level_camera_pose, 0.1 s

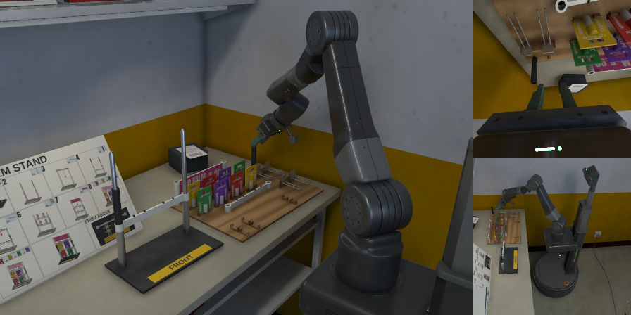R 83 557 1487, -49 75 45, -69 -1 -73, 32. Base. Camera 708, 0 38 92, 100 -1 0
R521639622451575545431499427032 B500500500

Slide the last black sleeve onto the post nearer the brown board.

R525641631447570547433500425032
